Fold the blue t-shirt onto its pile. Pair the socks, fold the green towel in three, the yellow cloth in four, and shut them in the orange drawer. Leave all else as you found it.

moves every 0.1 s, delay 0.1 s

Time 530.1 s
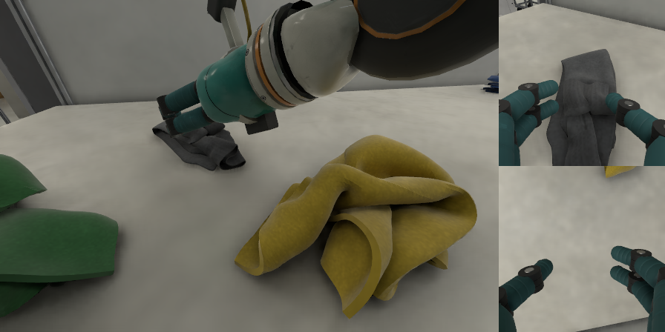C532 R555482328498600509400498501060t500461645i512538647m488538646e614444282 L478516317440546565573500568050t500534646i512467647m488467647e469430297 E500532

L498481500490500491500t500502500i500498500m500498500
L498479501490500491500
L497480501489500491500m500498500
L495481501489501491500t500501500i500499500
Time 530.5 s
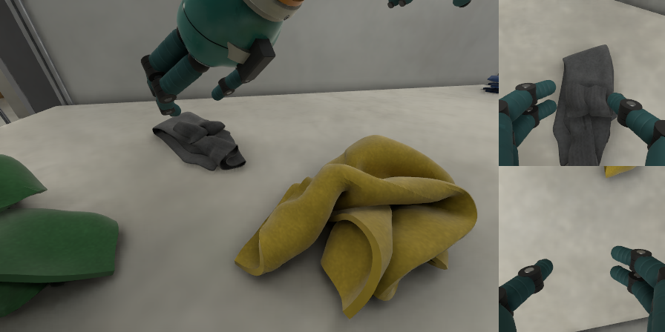C532 R555482328498600509400498501060t500461645i512538647m488538646e614444282 L478509317447561558574500568054t500536646i512465646m488465647e457423297 E500532

L493482501489502492500t500501500i500499500
L491484502489503492500
L488484504488503492500t500501500i500499500m500499500e455488492
L484484505488503492500i500499500
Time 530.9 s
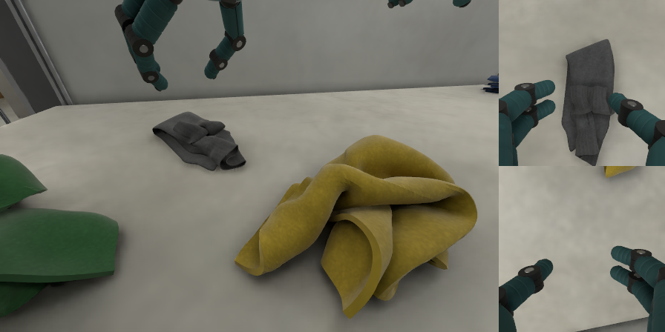C532 R555482328498600509400498501060t500461645i512538647m488538646e614444282 L475502317458577548576501565055t500537646i512464646m488464647e439416296 E500532

L482484505489502492500t500501500i500498500m500499500
L480485506489502491500t500501500i500499500
L478486507488502491500t500501500i500499500m500499500
L475486507488503492500t500501500
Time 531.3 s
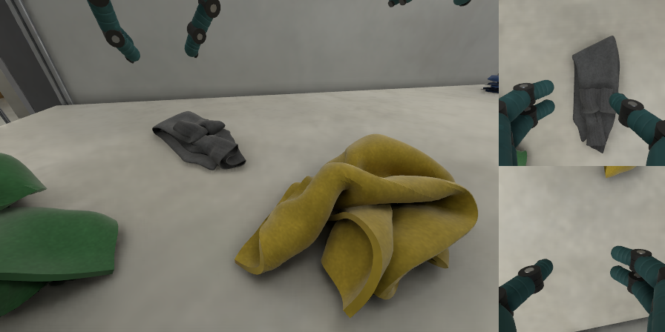C532 R555482328498600509400498501060t500461645i512538647m488538646e614444282 L468495319471589535578502562057t500538646i512463646m488464646e418414291 E500532

L473486508488503492500t500501500i500499500m500499500
L472486508489502492500m500499500
L473487508489502493500
L483493505493502496500
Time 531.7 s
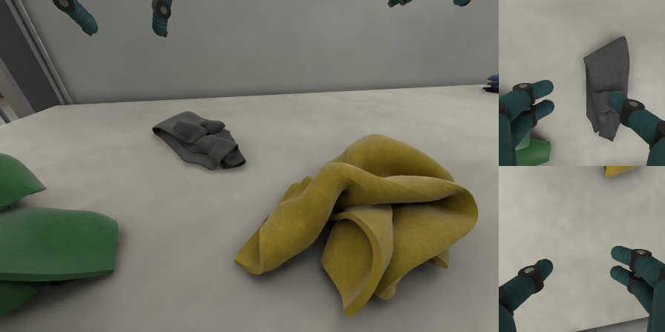C532 R555482328498600509400498501060t500461645i512538647m488538646e614444282 L455488321486598517581502558059t500539645i512463646m488463646e396419282 E500532

hold
L500500500
hold
hold
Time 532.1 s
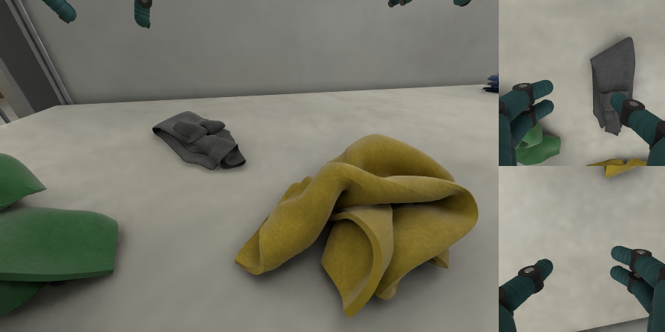C532 R555482328498600509400498501060t500461645i512538647m488538646e614444282 L453487322489599513582502557059t500539645i512463646m488463646e394419281 E500532

B493502505
B481506513
B468511522
B456514530
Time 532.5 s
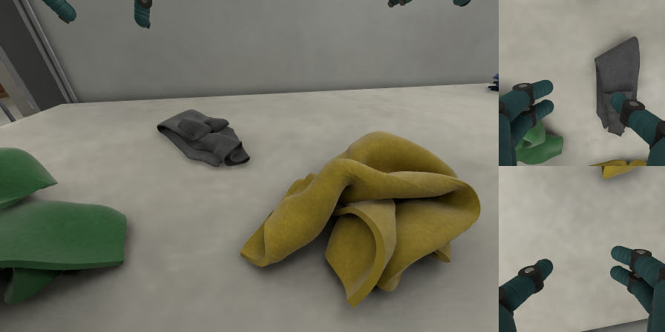C532 R555483328498600508400498501060t500461645i512538647m488538646e614444281 L453488322488598512582503557059t500539645i512463646m488463646e394419281 E500532

B448516535
B444518538
B443518539
B445517538
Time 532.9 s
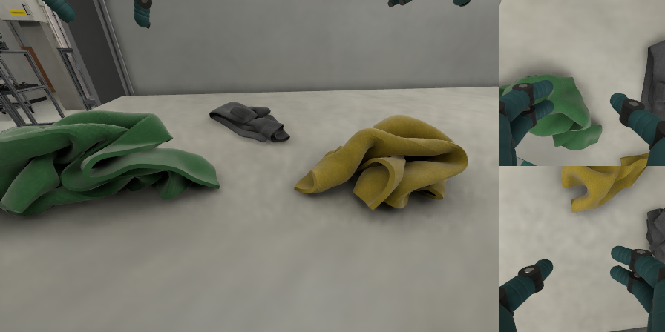C532 R555482328498600509400498501060t500461645i512538647m488538646e612444281 L453487322488598513582502557059t500539645i512463646m488463646e392419277 E500532

B451515534
B460512527
B472509520
B485505511
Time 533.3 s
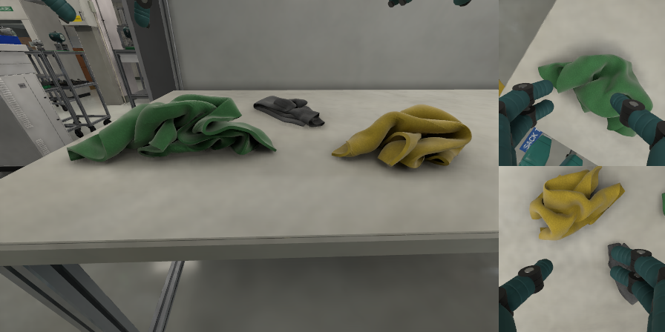C532 R555482328498600509400498501060t500461645i512538647m488538646e614444283 L453487322488598513582502557059t500539645i512463646m488463646e395419282 E500532

hold
hold
hold
hold
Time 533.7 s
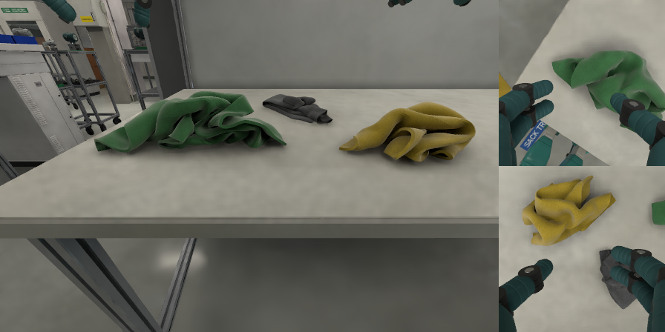C532 R555482328498600509400498501060t500461645i512538647m488538646e614444282 L453487322488598513582502557059t500539645i512463646m488463646e394419281 E500532

hold
hold
hold
R485507498499500500500 L492498496500496499500
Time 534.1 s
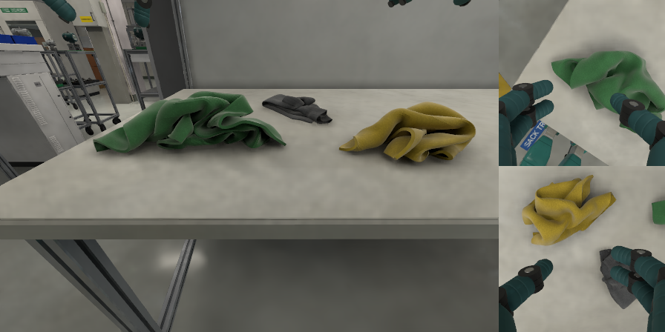C532 R555482328498600509400498501060t500461645i512538647m488538646e614444282 L453487322488598513582502557059t500539645i512463646m488463646e394419282 E500532

R470514496t500501500i500499500m500499500 L484496492500492497500
R464516495498499499500 L480496491500490496500
R464516495 L480496491499490496500
R465516496498500500500 L482496491499490497500
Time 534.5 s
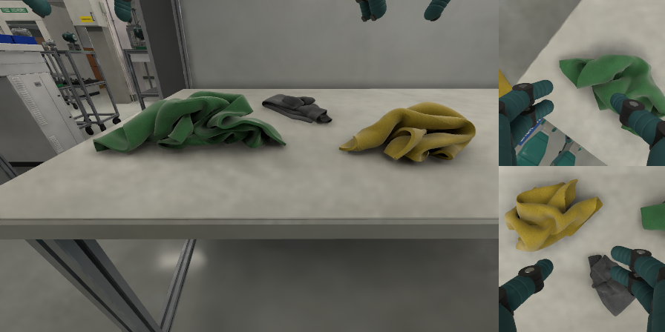C532 R544487327499600507400499500059t500461645i512538647m488537646e608446288 L447486319491599512576499565059t500539645i512463646m488463646e389420277 E500532

R465517496498500500500 L482496490499490497500
R465516495498500500500t500504500i500497500m500497500e474505518 L481496491500490496500
R465516495498499500500t500501500i500499500m500500501e475504516 L481496491500490496500
R465516496498499500500t500504500i500497500m500497500 L481496491499491497500
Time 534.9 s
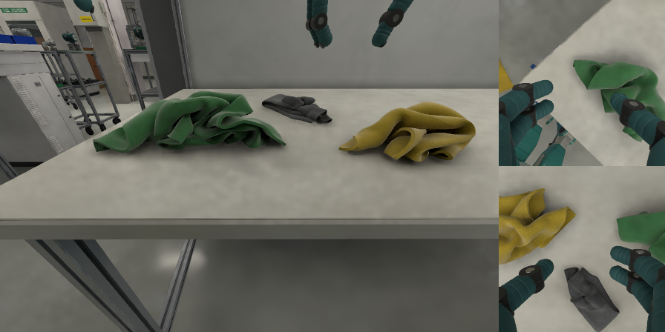C532 R529494324499600504400499500057t500462645i512537647m488537646e597449297 L439484315495599510565496576059t500539645i512463646m488463646e380422269 E500532

R465517496t500499500i500499500m500499500 L481497491499491497500
R465515495499500500500t500499500 L482496491500490497500
R468515495498500499500t500499500 L483496491500491497500
R481509497 L489498494499494498500
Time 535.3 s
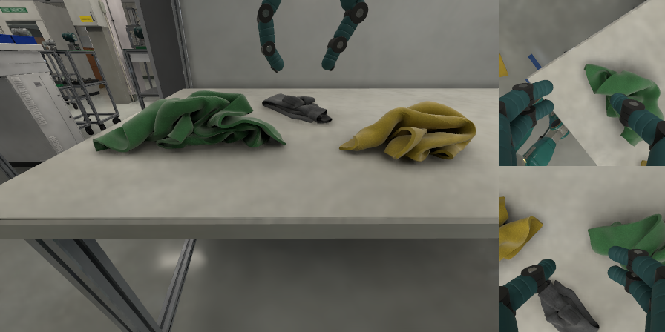C532 R513501322500600501400500499054t500464645i512535647m488535647e584452304 L431483311499600509553493584059t500539645i512463646m488463646e373426260 E500532

R494503499
hold
hold
R500500500
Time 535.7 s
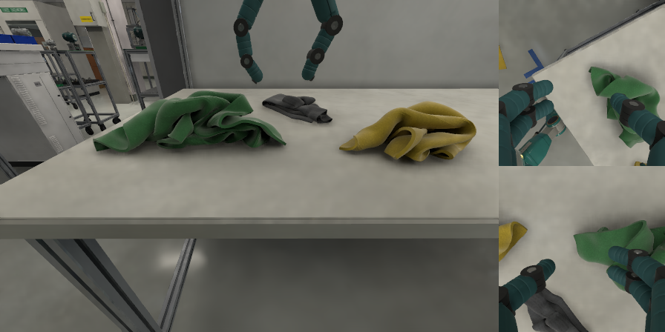C532 R508503322500600500400500499054t500463645i512535647m488535647e580454305 L428482309500600508549493587059t500539645i512463646m488463646e371427257 E500532

hold
R500500501500496500500 L501501502500497500500
R501500502500488500500 L504503505500491500500
R501501503500483500500t500501500 L505505506500488499500t500497500i500502500m500502500e507494507
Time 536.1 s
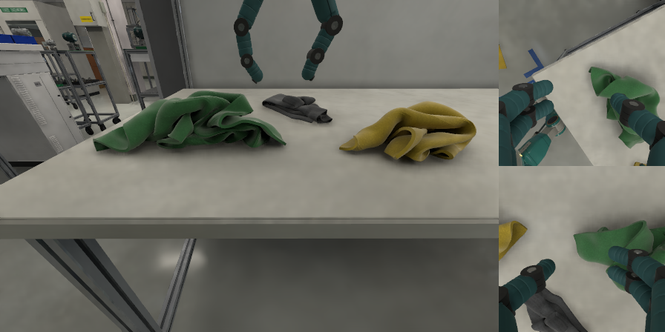C532 R508503322500600500400500497054t500463645i512535647m488535647e580454305 L429482310500600508547493588059t500539645i512463646m488463646e372427258 E500532

R501501503500483500500 L505507506499486499500t500494499i500504500m500504500
R501501502500483500500t500502500i500498500m500498500 L505507506499486499500t500498500i500502500m500502500
R501501502500482500500t500506499i500495499m500495499 L505509506499486500500
R501501503500482500500t500502500i500498500m500498500 L505509506500486500500
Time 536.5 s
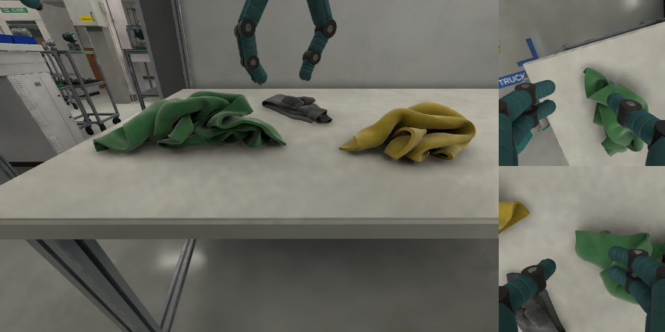C532 R509504323500600500404500471053t500464645i512535647m488535647e580455305 L431485312499600507528494596053t500535645i512465646m488465646e374425261 E500532

R501501503500483500500t500499500 L505509506500486499500
R500502502500483500500t500498500 L505510506499486499500t500498500i500502500m500502500
R500502502500482500500t500499500 L504510505499486499500t500494499i500504500m500504500
R500502502500482500500t500501500 L504511505499486499500t500498500i500501500m500502500
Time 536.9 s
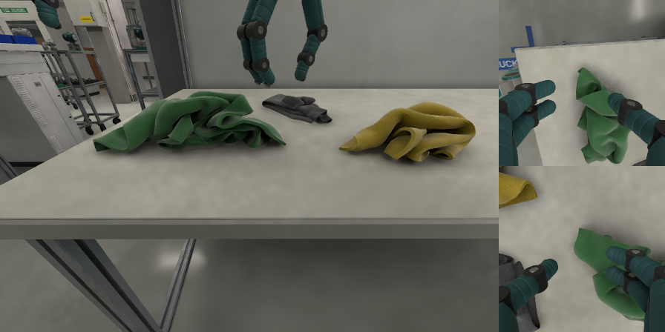C532 R509504324500600500417500444050t500466645i512533647m488533647e580456305 L433490315498600505504495600052t500535645i512466646m488466646e377425266 E500532

R500502502500483500500e500499500 L504512505499486499500t500501500
R500503502500483500500t500502500i500498500m500498500 L504512505499487499500t500501500i500501500
R501502502500483500500t500505499i500495499m500495499 L504512504500487499500i500501500
R501503502499482500500t500502500i500498500m500498500 L503513504500486500500t500498500m500501500
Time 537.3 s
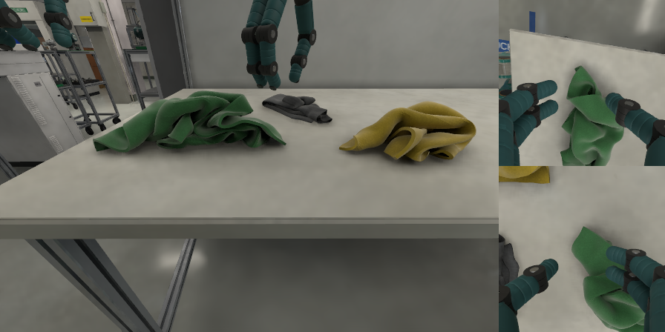C532 R509505325500600500435500424047t500467645i512532647m488532647e580456305 L435495317499600503483496598049t500533645i512467646m488467647e379426270 E500532

R500503502500482500500t500499500i500501500m500501500 L503513504499486500500t500494499i500504499m500504499e505499507
R500504501500483500500t500498501i500501501m500501501 L503514504499486499500t500498500i500502500m500502500e506499507
R500504501500483500500m500501500 L503514503499486499500t500494499i500506499m500506499
R500505501500483500500t500500501m500499500 L503514503499486499500t500500501i500500501m500500501
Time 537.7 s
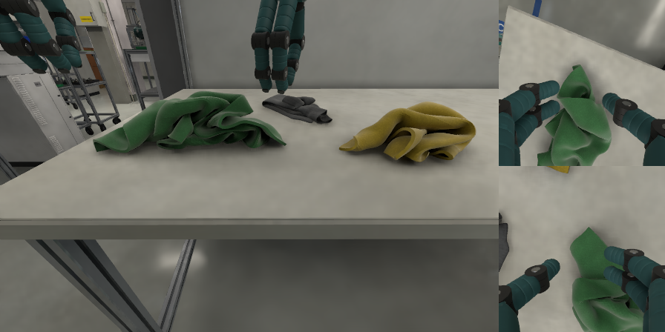C532 R509507326499600500455500411046t500468645i512531647m488531647e580457305 L436500319499600502465497593043t500530645i512470646m488470646e381426272 E500532

R500504502500482500500t500501500i500499500 L503514503500487499500t500502501
R500504501500482500500 L502515503500487499500t500502501i500499501m500499501
R500504501500483500500 L502515503499486499500
R499507501500486500500 L502515502499488500500
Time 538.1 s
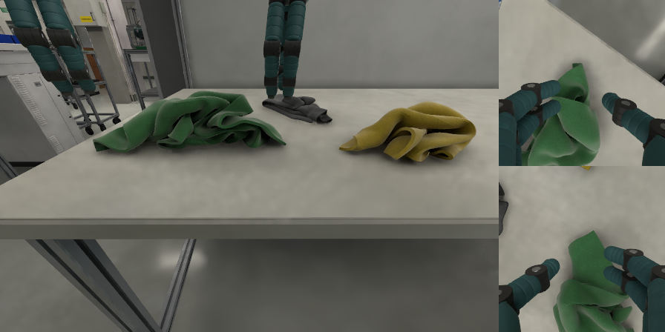C532 R509509326499600500481500402045t500468646i512531647m488530647e580459305 L437507320500600501446499584043t500530646i512470647m488470647e382427275 E500532

R499510501500491500500 L502516502500492500500
R498514501500495500500 L502518502500495500500
R497519501500496500500 L502519502500496500500
R497522500500497500500 L501520502500496500500
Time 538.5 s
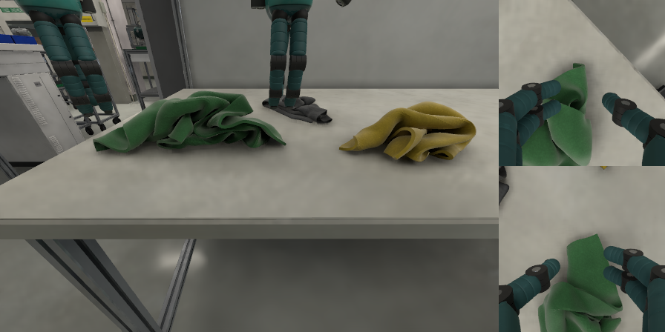C532 R509513327499600500496500400045t500468645i512531647m488530647e580461306 L438514321500600500435500576042t500530646i512470647m488470647e384430278 E500532

R497524500500497500500e498509500 L501521502500495499500e504505507
R497519500500497500500 L501516501
L501507500501499500500
hold
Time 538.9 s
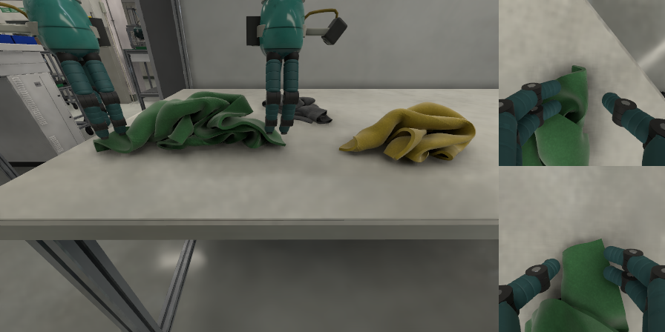C532 R507523327499600500502500400045t500468645i512531647m488530647e578466306 L439523322500600500430500571042t500530646i512470647m488470647e386432282 E500532

R501500500
hold
hold
Rt500501500i500498500m500499500 Lt500501500
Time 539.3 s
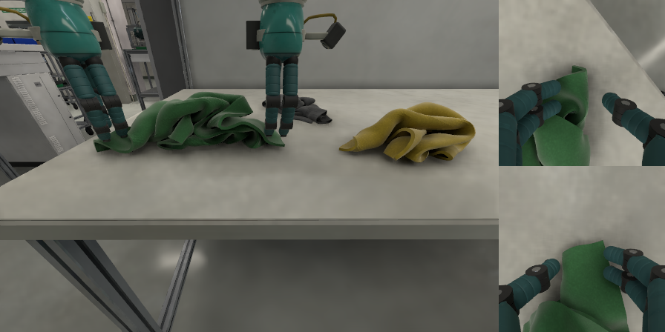C532 R507523327499600500501500400045t500468645i512530647m488530647e579466306 L439523322500600501430499571042t500530646i512470647m488470647e386432282 E500532

R500501500i500499500 L500501500
R500502500 L500502500
R500503500 L500503500
R500503500 L500503500
R500503500 L500503500
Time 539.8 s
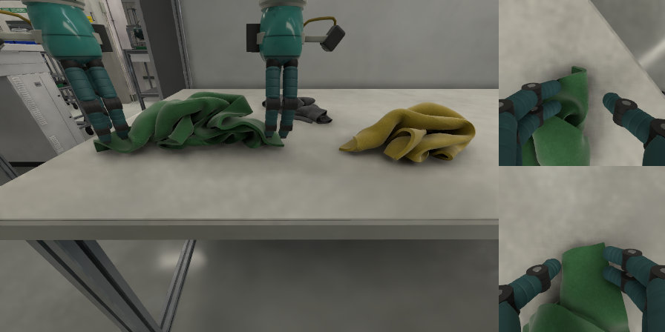C532 R507524327499600500501500400043t500469645i512530647m488530647e579466306 L439524322500600501430499571043t500531646i512470647m488470647e386433282 E500532

R500503500 L500503500
R500503500 L500502500
R500503500 L500502500
R500503500 L500502500
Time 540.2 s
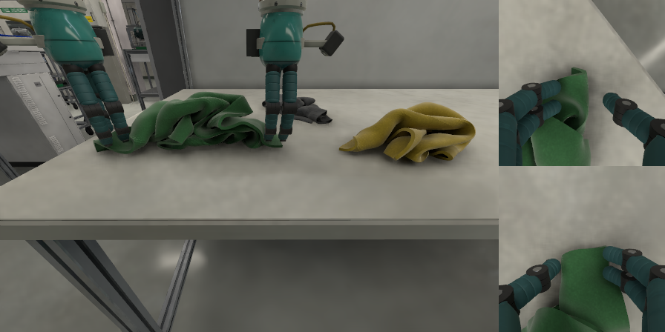C532 R507525327499600500501500400043t500469645i512530647m488530647e579467306 L439525322500600501430500571043t500531646i512470647m488470647e386433282 E500532

R500503500 L500503500
R500503500 L500503500
R500503500 L500502500
R500503500 L500502500
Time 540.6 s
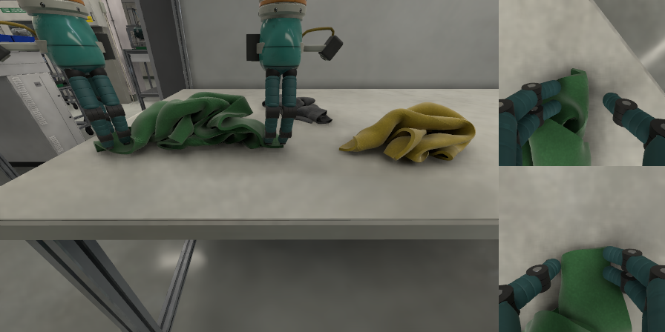C532 R507527327499600500501500400043t500469645i512530647m488530647e579468306 L439526322500600501430499571043t500531646i512470647m488470647e386434282 E500532

R500503500 L500503500
R500504500 L500503500
L500503500
R500502500
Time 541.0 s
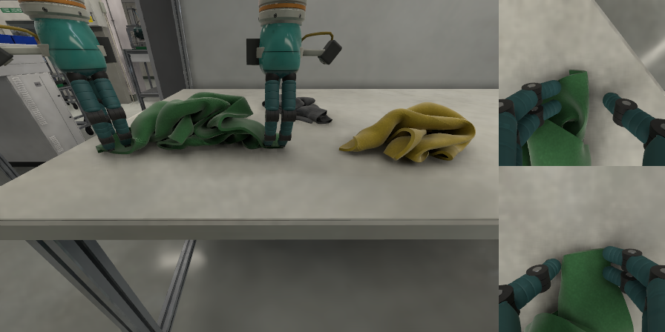C532 R507528327499600500501500400043t500469645i512529647m488529646e579469306 L439527322500600501430499571043t500531646i512471647m488471647e386434283 E500532

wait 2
Rt500504500i500497500m500497500 Lt500496500i500503500m500503500
Rt500509498i500493498m500494499 Lt500494499i500505499m500505499
R500503500t500518495i500485497m500486497 Lt500497500i500503500m500503500
Rt500521492i500482495m500483495 Lt500494499i500505499m500505499
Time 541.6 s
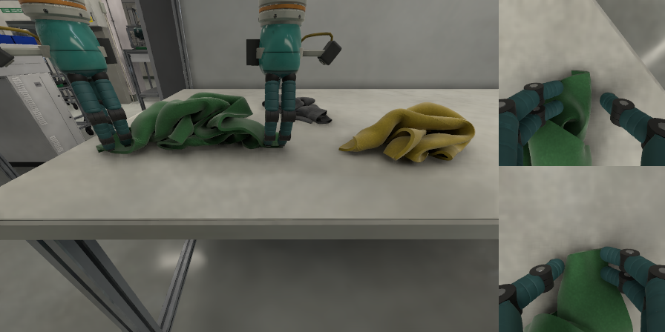C532 R507528327499600500501500400032t500475644i512525646m488525646e579469306 L439527322500600501430500571036t500527645i512474646m488474646e386434283 E500532

Rt500512496i500489497m500489497 L500502500t500501500i500500501m500500501
Rt500502501i500496500m500496500
R500502500t500497503i500501502m500500502 Li500498501
R500503501t500496503i500502502m500502502 L499502500m500498500
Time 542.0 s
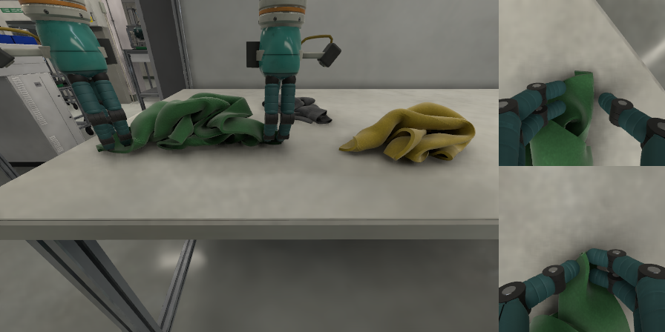C532 R507528327499600500501500400007t500488641i512513643m488514643e579469306 L439527322500600501430500571034t500527645i512476647m488476646e386434283 E500532

R500503500t500497502i500502502m500502502 Li500497500
Rt500497502i500503502 L500503500m500497500
Rm500503502 Lt500497500i500501500m500502500
Rt500497501i500505502m500504502 L500502500i500502500
Rt500494501i500508502m500507502 Lt500488497i500509498m500508498
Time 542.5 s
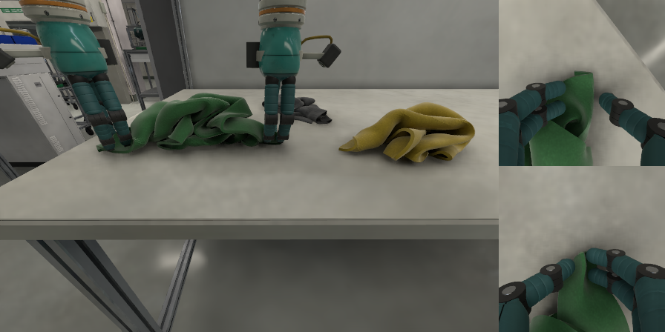C532 R507528327499600500501500400012t500484644i512513644m488514644e579469306 L439528322500600500430500571032t500525645i512476646m488476646e386435283 E500532

R500503500t500493501i500509502m500509502 Lt500498499i500501500m500501500
R500503500i500510503m500509503 Lt500490497i500507499m500507499
R500503500i500509503m500509503 Lt500496499i500503500m500503500
Ri500509503m500508503 L500502501t500497500
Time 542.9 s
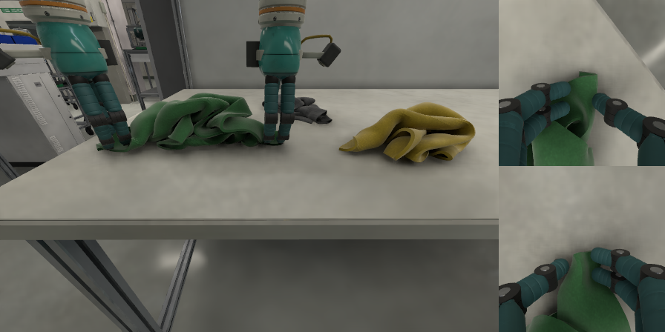C532 R507528327499600500501500400023t500477645i512518645m488518645e579469306 L439528322500600500430500571018t500517643i512482645m488481645e386435283 E500532

R500503499i500509502m500508502 Lm500501501
Rm500508502 Lt500502501i500499501m500500501
Ri500507501m500507502 Lt500502501m500499501
Rt500503500i500499501m500500501 L499502500t500500501i500500501m500500501
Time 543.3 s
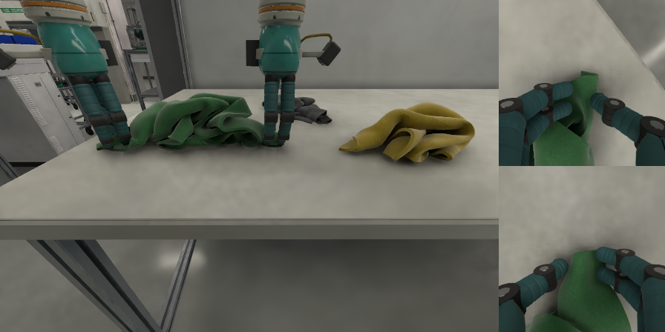C532 R507528327499600500501500400028t500477645i512523646m488523646e578469306 L439528322500600500430500571017t500517644i512483645m488483645e386435283 E500532

R501503499t500510497i500493499m500494499 Lt500496499i500502500m500503500
Rt500521492i500483495m500484495 Lt500492498i500505499m500506499
Rt500526487i500478492m500478492 Lt500494498m500505499
R500502501t500521490i500481493m500481493 Lt500493498i500505499m500505499
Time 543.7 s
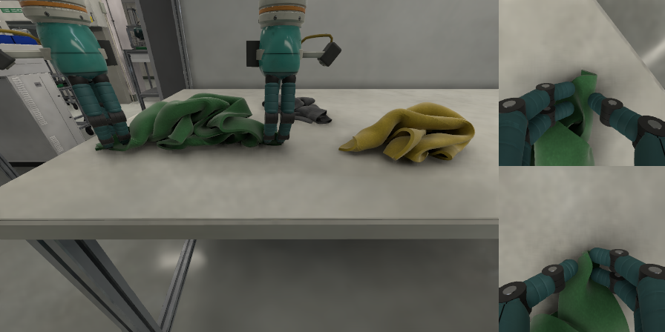C532 R507528327499600499501499400004t500491641i512513644m488513643e579469306 L439528322500600501430500571011t500514643i512486645m488485645e386435283 E500532

Rt500516492i500486495m500486495 Lt500487495i500510497m500510497
R500502501t500514494i500489496m500488496 Lt500486494i500511496m500511496
R500503501t500511495i500490497m500489497 Lt500490496i500509498
R500503500t500509497i500492498m500491498 L500502501t500494498i500505499m500505499
Rt500506498i500494499m500493499 L500503501t500497500i500503500m500503500
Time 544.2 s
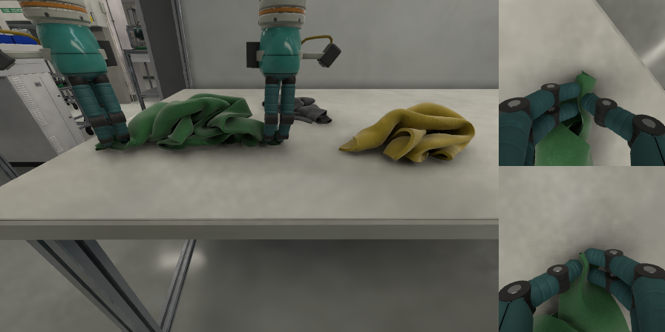C532 R507528327499600500501500400002t500492642i512510644m488511644e579469306 L439528322500600501430499571001t500508642i512490644m488490644e386435283 E500532

Rt500504499i500496499m500495499 Lt500499501i500501501m500501501
Rt500502500i500498500m500497500 Lt500501501i500500501m500500501
Rt500504499i500497499m500496499 Lt500499500i500501500m500502500
R500503501t500510495i500492497m500492497 L500502500t500494498i500505499m500505499
Rt500516492i500488495m500487495 Lt500489495i500508497m500509497
Rt500524486i500481491m500481491 Lt500480489i500516493m500516493
Rt500524485i500481491m500480491 Lt500475484i500520490m500521490
Rt500525485 Lt500475484i500520490
Ri500481491
Li500520490
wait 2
R500498500 L500499501
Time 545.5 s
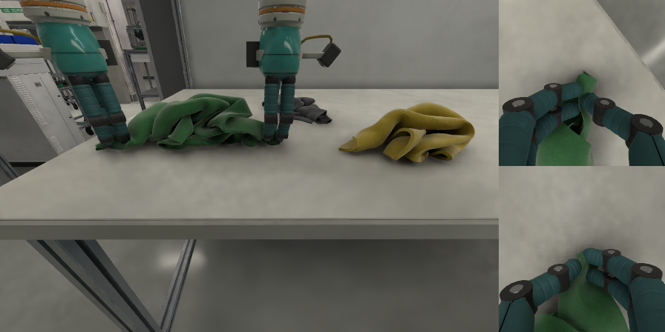C532 R507528327499600500501500400001t500492643i512509645m488510644e579469306 L439528322500600501430499571000t500507643i512492644m488491645e386435283 E500532

R500494500 L500494501499501500500
R500490500i500481490m500479490 L500490501499502500500
R501487500 L500488500500502500500m500520490
R501486500 L500487500
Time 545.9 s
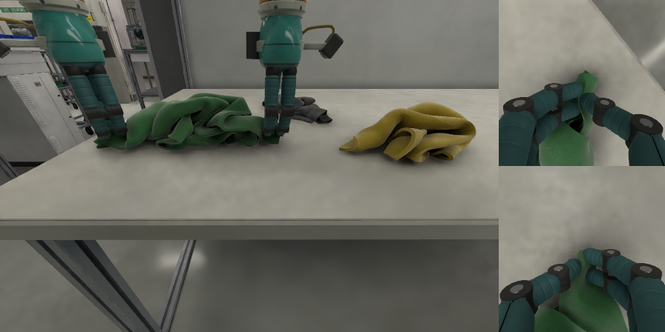C532 R507525327499600500501500400000t500492643i512508644m488510645e579468306 L439525322500600500431500573000t500507643i512493645m488492645e386434282 E500532

R500485500500500499500 L501486500500502500500
R500484500 L501485501
R501484500 L501485501500502500500
R502483500 L501484500
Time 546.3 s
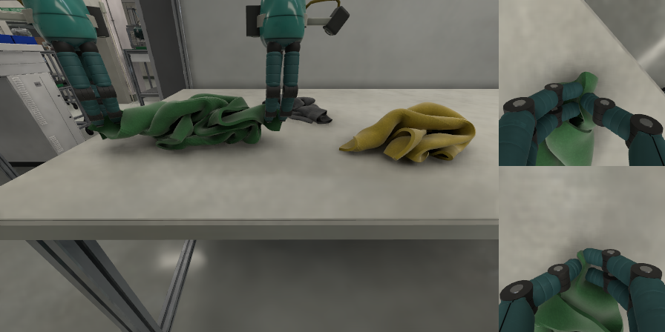C532 R508518327500600500501500400000t500492643i512508644m488510645e579465306 L439518322500600500433500574000t500507643i512493645m488492645e385432281 E500532

R501482499501500500500 L501483500500502500500
R501481499502500500500 L501481500502504501500
R501480500504500500500 L501480500504505501500
R502478500505500500500 L502478500504506501500
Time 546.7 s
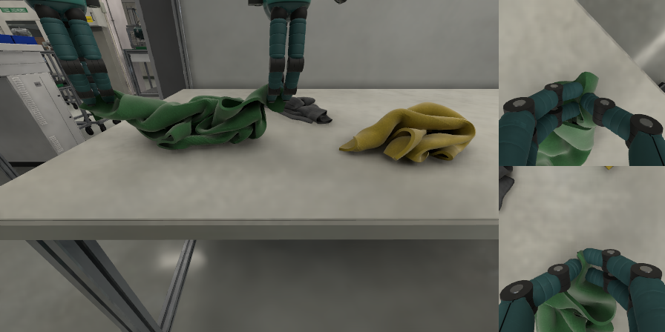C532 R508510327500600502502502400000t500492643i512508644m488510645e579460306 L440510322499600502437498577000t500507643i512493644m488492645e384429278 E500532

R503476499505500500500 L502476501504507501500
R503473499504500500500 L502474501505507501500e499489491
R504473500504500500500 L503473502505506501500e499488491
R504471500505500500500 L503471502504506501500
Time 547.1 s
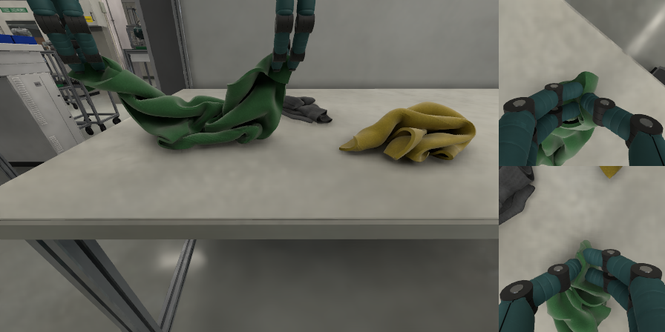C532 R510499327500600509502509400000t500492643i512508644m488510645e581454305 L440499323499600510445491583000t500507643i512493644m488492645e383425275 E500532

R504470499505500500500 L503471502504506501500
R505471499505500500500e503481496 L502470502505507501500
R505470500505500500500e505472493 L502470502505507501500
R505470500505500500500e505470492 L503469502505506501500
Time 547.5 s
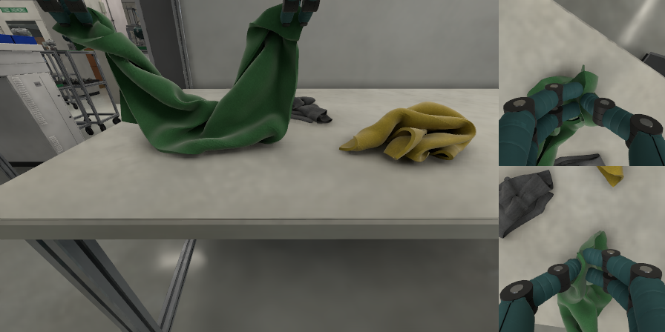C532 R512484327500598518502518402000t500492643i512508644m488510645e583443303 L442484324499598518455484588000t500507643i512493644m488492645e383421271 E500532

R505470499504500500500e504476492 L503470502505506501500e501493495
R505471499504500500500 L503471502505506501500e500494494
R504472500505500500500 L503473501505506501500e498499496
R504472500506500500500e503481492 L503472501506506501500
